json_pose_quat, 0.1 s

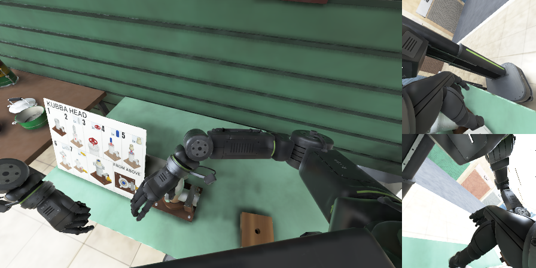R 257 92 177, -20 32 -93, -50 78 37, 81, tips 15 -8 103, 17 89 104, 3 90 105, -11 90 102, -23 87 86. L 267 296 134, 17 -28 -95, 85 53 0, 41, tips 12 -3 104, 13 -75 105, 5 -37 62, -8 -34 55, -18 -33 50. Base. Head -8 52. Camera 127 -10 629, 61 -9 -79, -14 -99 0
{"right": {"position": [0.257, 0.092, 0.177], "rotation": [0.053, 0.273, -0.943, -0.183], "gripper": 0.081, "thumb": [0.015, -0.008, 0.103], "index": [0.017, 0.089, 0.104], "middle": [0.003, 0.090, 0.105], "ring": [-0.011, 0.090, 0.102], "little": [-0.023, 0.087, 0.086]}, "left": {"position": [0.267, 0.296, 0.134], "rotation": [0.142, 0.476, 0.864, -0.081], "gripper": 0.041, "thumb": [0.012, -0.003, 0.104], "index": [0.013, -0.075, 0.105], "middle": [0.005, -0.037, 0.062], "ring": [-0.008, -0.034, 0.055], "little": [-0.018, -0.033, 0.050]}, "base": [0.000, 0.000, 0.000], "head": [-0.143, 0.902]}

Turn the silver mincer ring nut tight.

{"right": {"position": [0.279, 0.134, 0.178], "rotation": [0.052, 0.272, -0.943, -0.186], "thumb": [0.015, -0.007, 0.103], "little": [-0.023, 0.088, 0.086]}, "left": {"thumb": [0.013, -0.003, 0.104]}}
